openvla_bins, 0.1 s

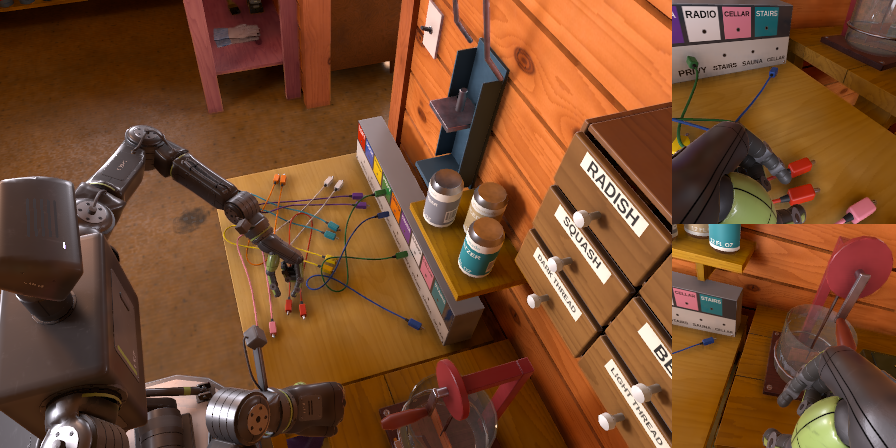R -28 284 887, -3 28 96, 100 -4 4, 12, tips 15 28 124, 15 66 125, 7 44 74, -10 40 66, -22 40 59. L -118 160 1264, -1 99 16, -100 -1 -1, 12, tips 15 -27 125, 15 -65 125, 6 -44 74, -10 -40 66, -21 -39 59. Base. Camera 1125, 1 -62 -78

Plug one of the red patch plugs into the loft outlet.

128 128 128 128 128 128 33 128 128 128 128 128 128 128 128 128 128 128 128 128 128 128 128 132 130 128 128 128 32 128 128 128 128 128 128 128 128 128 128 128 128 128 128 128 128 128 128
